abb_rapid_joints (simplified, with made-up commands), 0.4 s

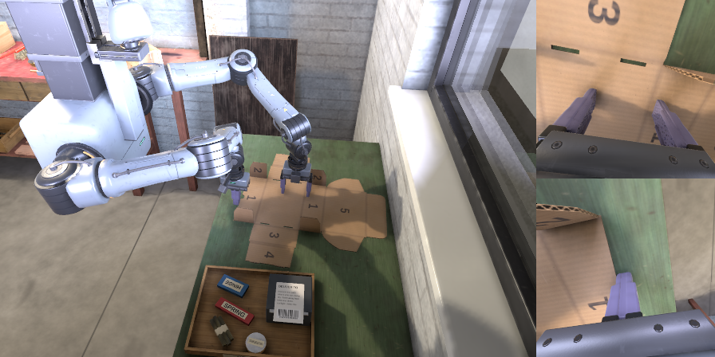R joints 98 -14 -115 90 -63 8 109, 357 123 12, 0 0 -100, -100 9 0, 0. L joints 97 24 -120 78 -64 12 50, 567 194 15, 0 0 -100, 100 -8 0, 83. Torso joints 556. Base. Camera 586 -842 1000, -9 74 -67, 99 11 0
T_ROB_R: MoveAbsJ [98.0,-14.1,-114.8,89.7,-63.4,8.0,108.8], v10, fine, tool0;
T_ROB_R: g_MoveTo 0.0;
T_ROB_L: MoveAbsJ [97.1,24.2,-120.2,77.7,-64.4,12.1,49.9], v10, fine, tool0;
T_ROB_L: g_MoveTo 82.8;
Set_torso [555.7];
Set_base [0.0,0.0,0.0];

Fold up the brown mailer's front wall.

T_ROB_R: MoveAbsJ [99.7,-13.9,-115.3,88.6,-62.7,10.0,107.8], v30, fine, tool0;
T_ROB_R: g_MoveTo 0.3;
T_ROB_L: MoveAbsJ [96.4,23.6,-121.3,76.6,-63.2,12.3,49.7], v20, fine, tool0;
T_ROB_L: g_MoveTo 83.7;
Set_base [0.1,0.0,0.0];
